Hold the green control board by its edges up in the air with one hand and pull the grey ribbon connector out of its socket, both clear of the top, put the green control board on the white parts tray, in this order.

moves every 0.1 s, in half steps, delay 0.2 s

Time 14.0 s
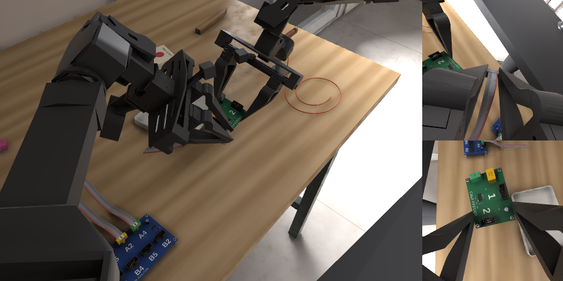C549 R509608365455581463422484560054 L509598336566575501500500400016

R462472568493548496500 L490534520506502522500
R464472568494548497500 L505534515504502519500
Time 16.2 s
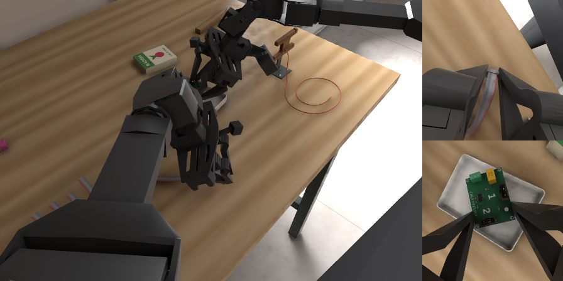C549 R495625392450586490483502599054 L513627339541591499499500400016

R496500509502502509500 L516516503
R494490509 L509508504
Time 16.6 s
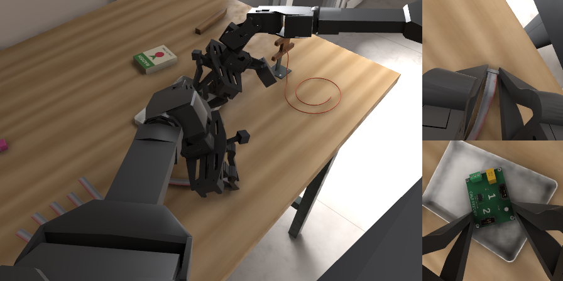C549 R495631392449585490484502599054 L515633339541591499500499400016

hold
hold
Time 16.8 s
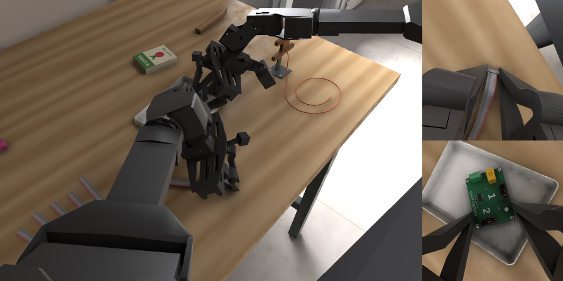C549 R495631392448585490484502599054 L516633340541591500499500400016

R491462502503500507500 L502474509506500499500
hold
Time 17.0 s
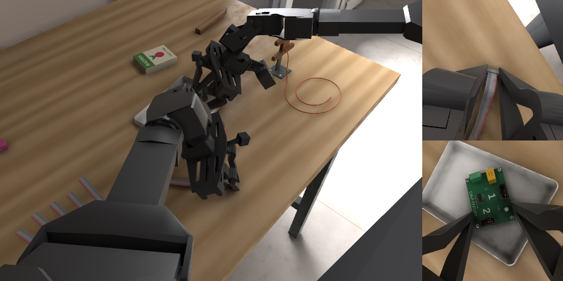C549 R495631392448585490484502599054 L516633340541591500499500400016

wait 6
R489462502500500508510 L502474509506500499520
hold
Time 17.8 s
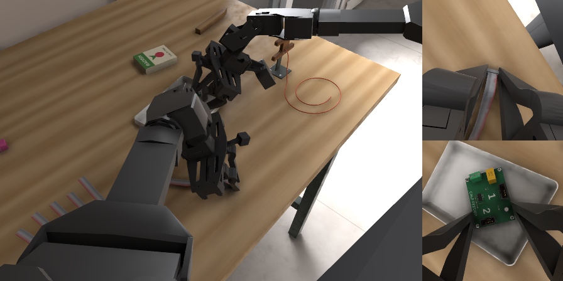C549 R495631392448585490484501599054 L516633340541591500499500400016

hold
hold
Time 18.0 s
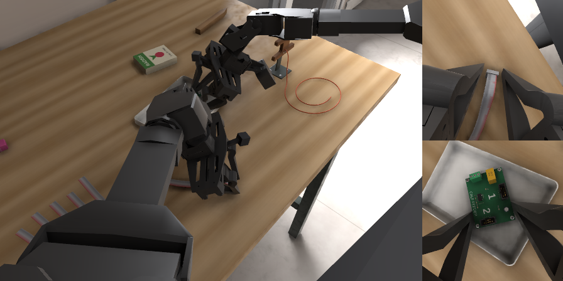C549 R495631392448585490484502599064 L516633340541591500499500400036

R491464504503500507500 L502476509
R495470507 L503484507504500499500
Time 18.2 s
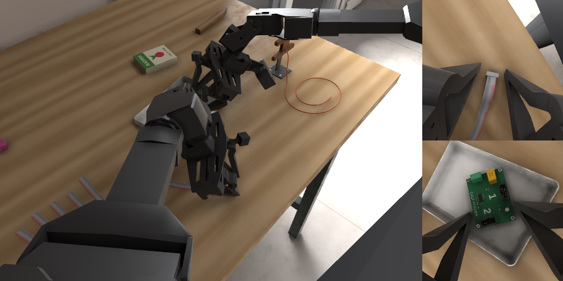C549 R495631392448585490484502599064 L516633340541591500499500400036

R496470509501500504500 L505488505
R496458509501500506500 L505478507
R494440511502502509500 L504462509506500499500
R490416510 L506442509508500500500
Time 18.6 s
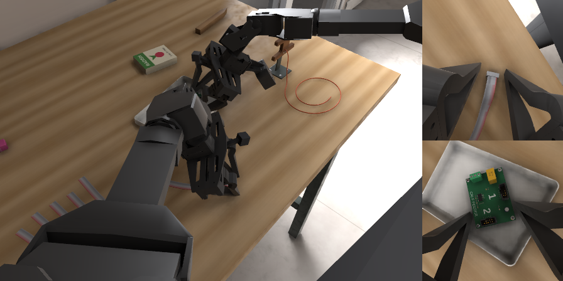C549 R495631392448585490484502599064 L516633340541591500499500400036

R490392510502502511500 L506418513
R486364509 L507390518
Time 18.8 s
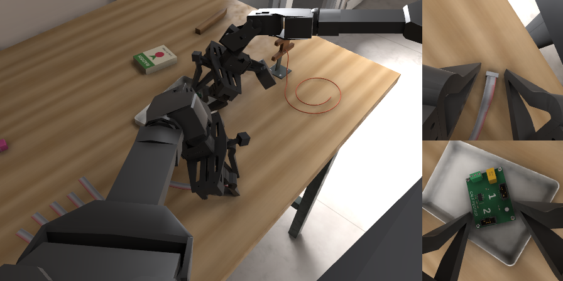C549 R495631392449585490484502599064 L516633339541591499499499400036

R486346509503500515500 L509370518
R488340510 L507366514
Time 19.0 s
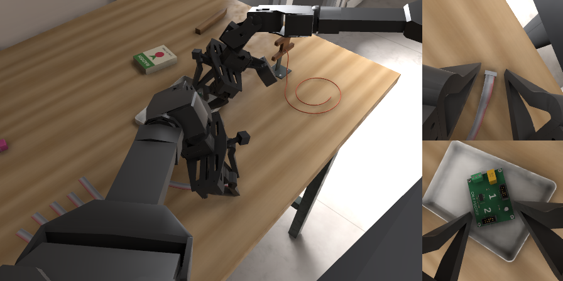C549 R495628392450586489484503599064 L515629339541591499500499400036

R490348510 L508372510
R492370511 L506386509
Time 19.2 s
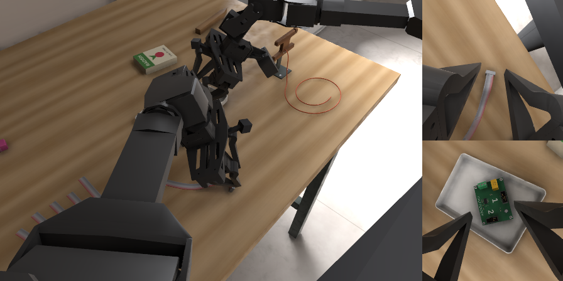C549 R495621392449585489484503599064 L516623340541591499500499400036

R494396509504502511500 L506404509
R496418509 L506424509
